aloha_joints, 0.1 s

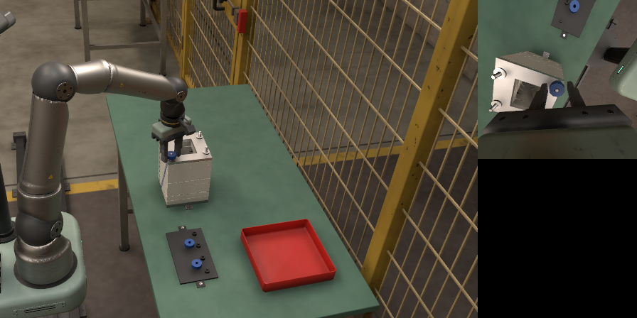R joints -49 9 -24 108 4 63 -93, 423 197 201, -1 0 -100, -90 -44 0, 39. Torso joints 484. Base. Camera 104 -1162 1281, 29 74 -61, 95 -30 10
[-0.853, 0.163, -0.421, 1.893, 0.077, 1.106, -1.628, 0.35, 0.484, 0.000, 0.000, 0.000]

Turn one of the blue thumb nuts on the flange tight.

[-0.799, 0.158, -0.362, 1.894, 0.067, 1.103, -2.050, 0.35, 0.484, 0.000, 0.000, 0.000]
